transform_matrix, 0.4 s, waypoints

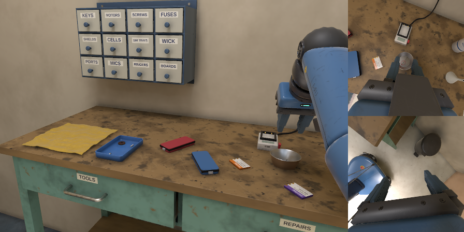R 555 -2 86, 12 7 -99, 95 -31 10, 94. L 546 478 111, 52 29 -80, 50 -87 1, 34. Camera -75 308 314, 72 62 -30, 65 -76 1
right matrix: 0.302 0.945 0.125 0.555 0.948 -0.311 0.065 -0.002 0.101 0.099 -0.990 0.086; gripper: 0.094
left matrix: 0.693 0.496 0.523 0.546 0.401 -0.868 0.292 0.478 0.599 0.007 -0.801 0.111; gripper: 0.034

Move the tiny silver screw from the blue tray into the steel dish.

left matrix: 0.693 0.496 0.523 0.541 0.401 -0.868 0.292 0.474 0.599 0.007 -0.801 0.125; gripper: 0.090
